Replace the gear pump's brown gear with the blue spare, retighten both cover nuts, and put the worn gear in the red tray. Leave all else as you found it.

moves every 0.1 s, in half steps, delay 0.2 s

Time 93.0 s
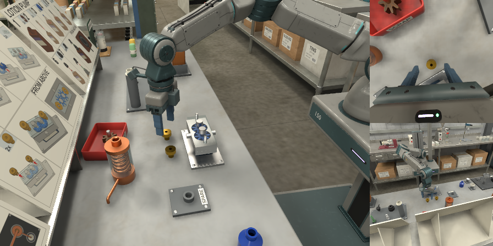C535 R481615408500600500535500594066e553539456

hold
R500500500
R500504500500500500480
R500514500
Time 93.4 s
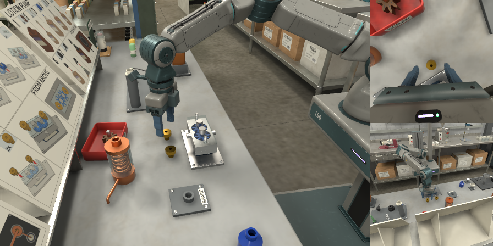C535 R481615408500600500534500594066e553540456

R500526500
R500528500
R500524500
hold
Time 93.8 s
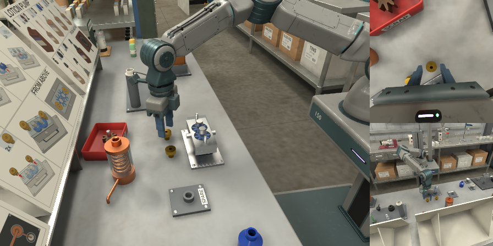C535 R481619408500600500535500594046e553541456

hold
hold
hold
R500500500500500500460
R500500500500500500460
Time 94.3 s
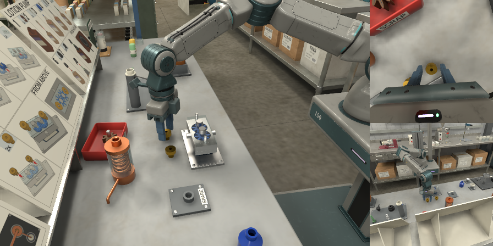C535 R481621408500600500535500594046e552542456

R500500500500500500466
hold
R500498500
R500480500
R500456500
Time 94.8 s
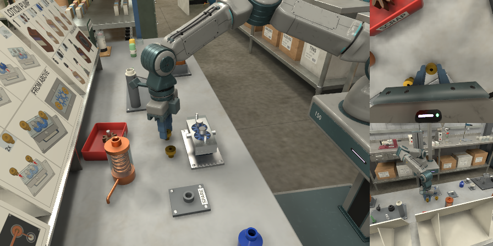C535 R481621408500600500535500594029e552542456

R500426500
R500406500e514464496
R510408501500490500500
R521426503500478500500
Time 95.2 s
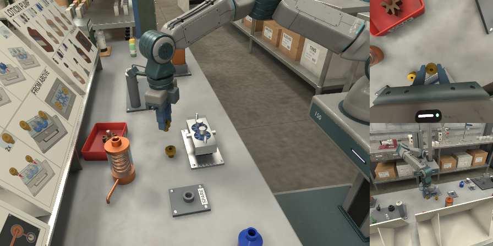C535 R481610408500600500535500594029e554538455

R531454504500468500500
R535476504499464498500
R535490504499464498500
R534496502500462500500
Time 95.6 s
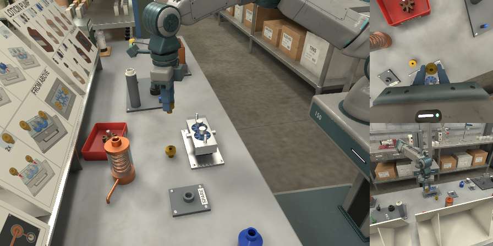C535 R486597409500600500518500598029e558531457

R537500503500462500500
R537500503500464500500e517498527
R535498504499464498500e514502527
R534500502499462498500e515500524
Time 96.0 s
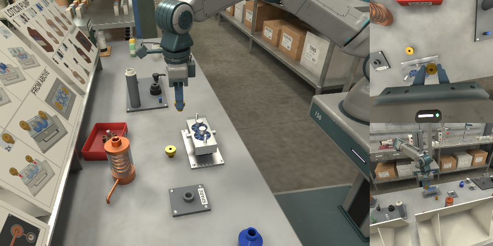C535 R494596409500600500491500600029e562528462

R534500502500462500500e516498523
R534502502500464500500e516500523
R530508503500472500500e510504520
R520518502499480498500
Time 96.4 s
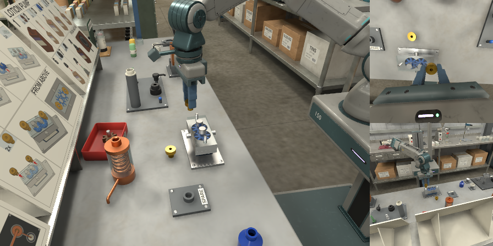C535 R501596410500600500464500593029e566528468

R510516501499490498500
R504508500500496500500
hold
hold
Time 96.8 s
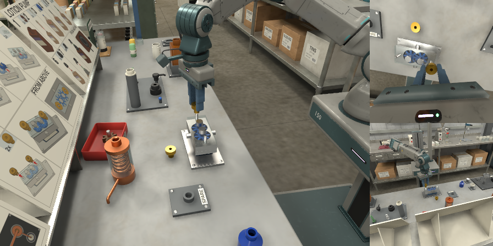C535 R504599410500600500453500588029e567529471

hold
R500500500500488500500
R498502501500474500500
R498502501500478500500
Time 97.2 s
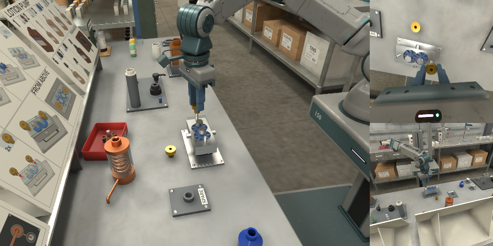C535 R504599410500600500452500588029e567529471

R499502498500490500500
R501504497
R500504500
R500504500
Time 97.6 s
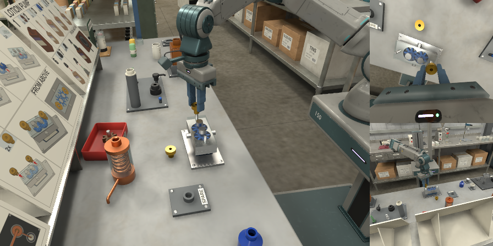C535 R504600410500600500441500581029e567530471

R500504500
R500506500
R500508500
R502510499
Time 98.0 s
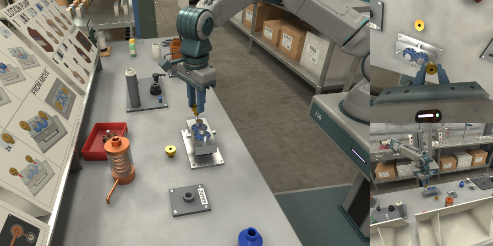C535 R504601410500600500441500581029e567531471

R502510499
R501508502
R498506501
R500504500
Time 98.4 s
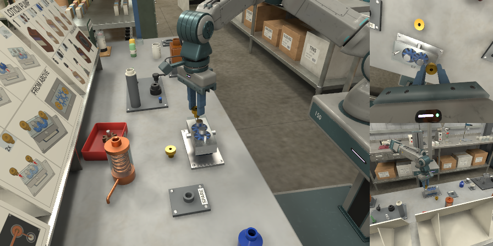C535 R504603410500600500441500581029e566531472

R500504500
R500506500
R500508500
hold
R500500500
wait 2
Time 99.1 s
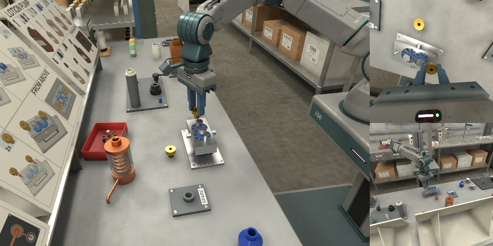C535 R504603410500600500441500581028e566532472

hold
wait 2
R500500500500520500500
R500502500500544500500
R500502500500572500500
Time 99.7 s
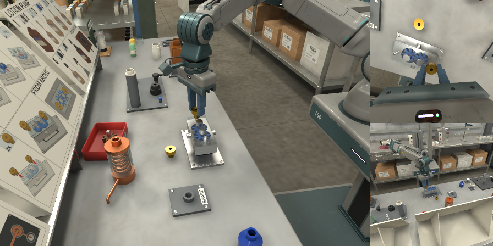C535 R504603410500600500441500581028e566532472

R500502500500594500500e507472484
R500502500500608500500
R500502500500610500500
R500502500500610500500e509468476
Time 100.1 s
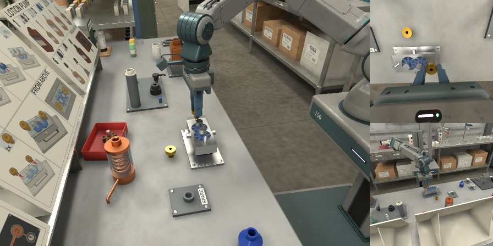C535 R504603410500600500495500600028e568525468

R500502500502610499500
R500502500502610499500
R500502500502610499500e508468471
R500502500502610499500
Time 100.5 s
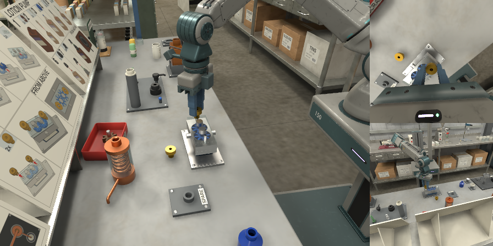C535 R504603410500600500561500580028e569520464

R500502500500612500500
R500502500502612499500e509472466
R499502498502610499500
R499502498503610501500
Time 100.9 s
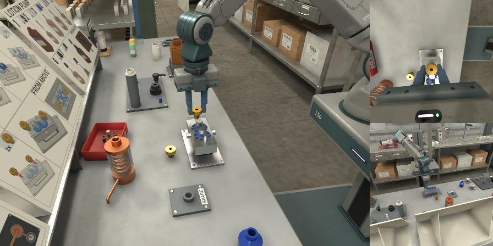C535 R504603410500600499599500512028e571513457

R499502498501610502500e508476467
R499502498500610500500
R499502498500610500500
R500502500501610502500
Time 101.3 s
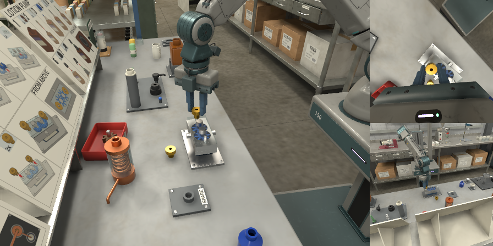C535 R504603410500600500571500430028e573506448

R500500500501610502500
R500500500502610499500e503488467
R500500500502610499500
R498500501500610500500
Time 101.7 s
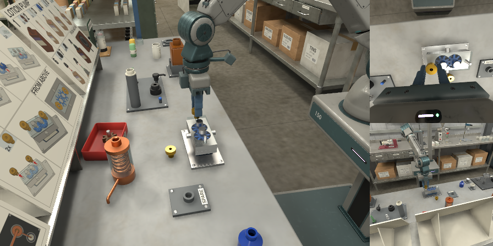C535 R504604410499600500509500400028e575503442

R498500501503610501500
R500500500503610501500
R500500500501610502500e503492470
R500500500503610501500
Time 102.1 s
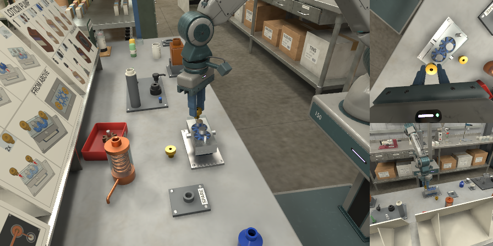C535 R504604409500600500435500424028e576500435

R500500500501610502500
R500500500501610502500
R500500500501610502500
R500500500501610502500e503498475
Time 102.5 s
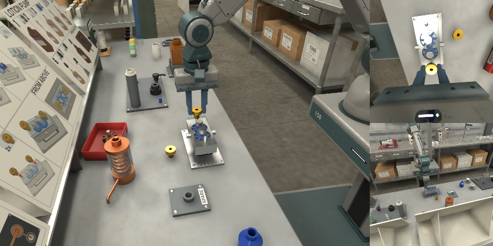C535 R504604409500600500400500504028e577498426

R500500500501610502500
R501500502501610502500
R501500502501602502500
R501500502503566501500
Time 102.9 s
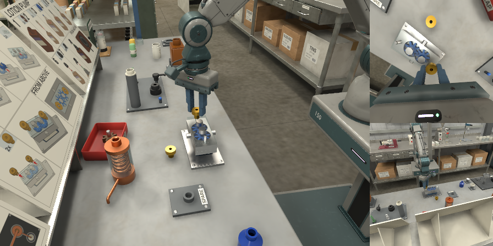C535 R504604409500600500433500574028e577498420

hold
hold
hold
R500500500500500500510
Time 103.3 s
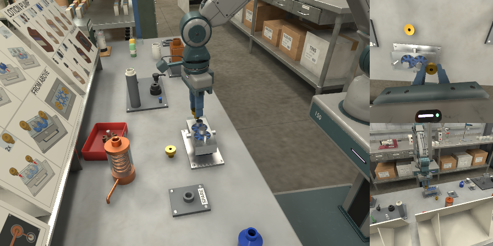C535 R504604409500600500466500594028e577498418

hold
hold
hold
R500500500500476500500
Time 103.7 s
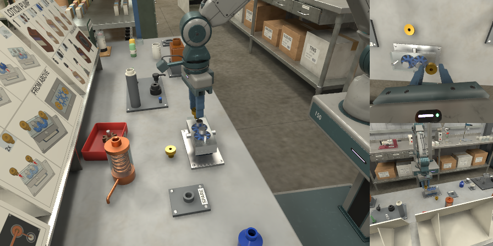C535 R504604409500600499466501594038e577498418

R501500502500432500500
R501500502500398500500
R500500500500386500500
R500500500500386500500
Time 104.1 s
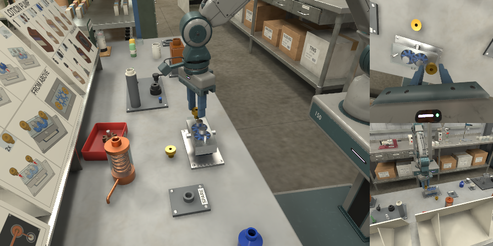C535 R504604409500600500431500572038e577498421

R500500500499386498500
R500500500499386498500
R498500501500386500500e494506536
R500500500500386500500
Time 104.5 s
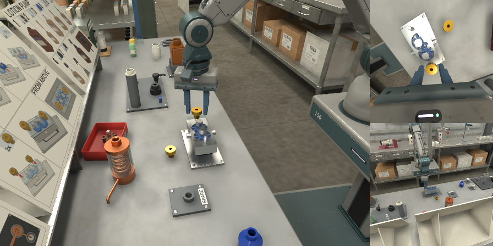C535 R504604409500600500400500508038e577498425

R501500502499386498500
R500502500499386498500
R500500500499386498500
R500500500500386500500e495512538
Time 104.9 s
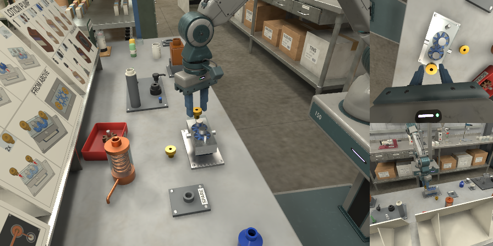C535 R504604410500600500427500432038e576500432

R500500500500386500500
R500500500499388498500
R499500498499388498500
R500500500500386500500e492520540
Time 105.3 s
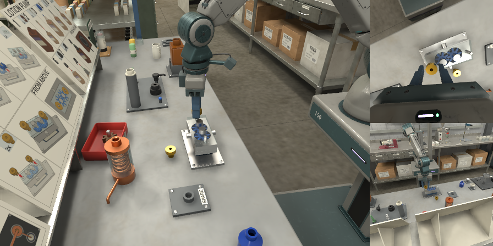C535 R504604410500600500500500400038e575502439

R500500500500386500500
R501500502499386498500
R500500500499386498500
R500500500500386500500e492528540
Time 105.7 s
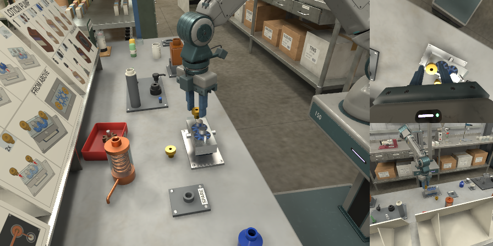C535 R504604410500600500580500440038e573507449

R500502500498386501500
R500502500500386500500
R500500500500386500500
R501500497500386500500e489534535
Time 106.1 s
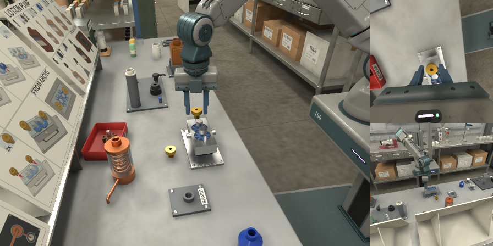C535 R504604410500600500600500508038e572511455

R500500500499386498500
R500500500499386498500
R500500500500386500500
R500500500498386501500e490538530
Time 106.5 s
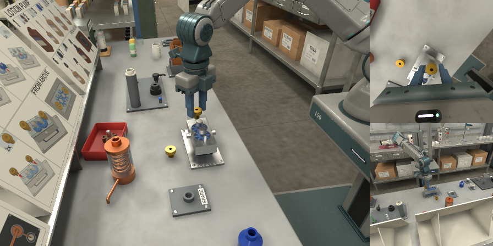C535 R504604410500600500561500579038e570518462

R500500500500386500500
R500502500500386500500
R499500498500386500500e490538522
R500500500499412498500
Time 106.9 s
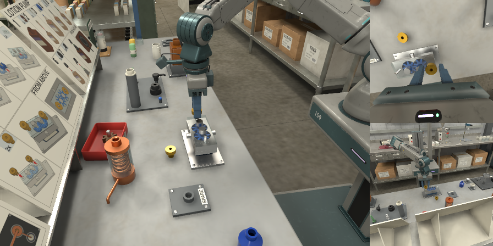C535 R504604410500600500483500599038e568525468

R499500503499456498500
R502500499500488500500
hold
R500500500
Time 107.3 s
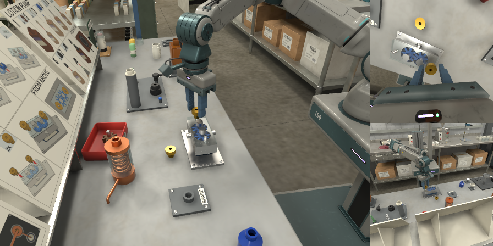C535 R504604410500600500437500578038e566531471

R500500500500500500462
hold
hold
hold
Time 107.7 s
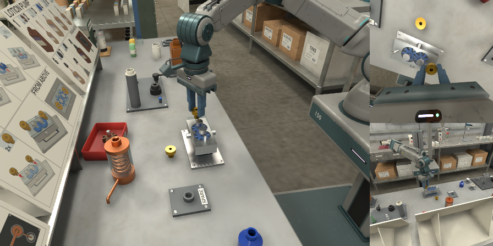C535 R504604410500600500437500578029e566531471

R500500500500524500500
R500500500500568500500
R500500500500600500500e507470484
R500500500500612500500
R500500500500614500500
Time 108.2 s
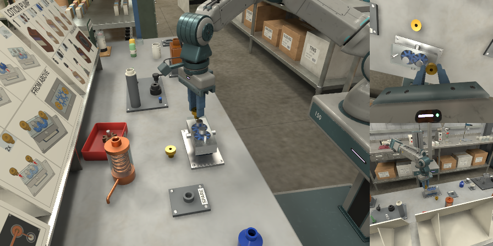C535 R504604410500600500456500590029e567529470

R500500500500614500500e510466475
R500500500502612499500
R500500500502612499500e508468471
R500500500501614502500
